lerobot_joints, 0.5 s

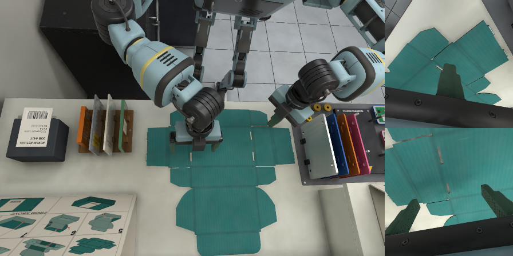R joints 128 23 -92 77 86 -83 45, 645 -123 58, 19 2 -98, -15 99 -1, 110. L joints 124 36 -86 107 83 -84 22, 537 115 66, 20 -12 -97, 75 65 8, 0. Torso joints 303. Base. Camera 815 -179 724, -33 7 -94, -9 99 10
{"right_j1.pos": 127.9, "right_j2.pos": 23.2, "right_j3.pos": -92.3, "right_j4.pos": 76.8, "right_j5.pos": 85.5, "right_j6.pos": -82.8, "right_j7.pos": 45.1, "right_grip.pos": 100, "left_j1.pos": 124.5, "left_j2.pos": 35.6, "left_j3.pos": -85.5, "left_j4.pos": 106.8, "left_j5.pos": 83.3, "left_j6.pos": -84.3, "left_j7.pos": 21.8, "left_grip.pos": 0, "t1.pos": 302.9, "forward.pos": 0.0, "left.pos": 0.0, "turn_left.pos": 0.0}

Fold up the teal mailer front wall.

{"right_j1.pos": 124.2, "right_j2.pos": 11.8, "right_j3.pos": -92.5, "right_j4.pos": 64.2, "right_j5.pos": 83.5, "right_j6.pos": -80.9, "right_j7.pos": 44.2, "right_grip.pos": 100, "left_j1.pos": 125.6, "left_j2.pos": 33.5, "left_j3.pos": -88.3, "left_j4.pos": 122.0, "left_j5.pos": 73.7, "left_j6.pos": -84.0, "left_j7.pos": 28.5, "left_grip.pos": 0, "t1.pos": 300.0, "forward.pos": -0.1, "left.pos": 0.2, "turn_left.pos": 0.0}
